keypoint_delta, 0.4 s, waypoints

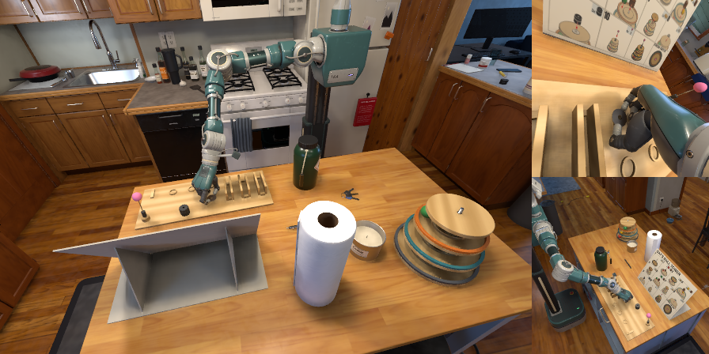R -236 653 665, 0 100 -1, -39 0 -92, 18, tips 17 23 107, 17 69 108, 6 44 65, -10 41 59, -21 40 53. Base. Camera 667, -2 64 77, 100 4 0

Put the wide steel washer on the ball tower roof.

R502460500495499487506499514t500504499i501495499m500501499r500500500l500501499 B500500500
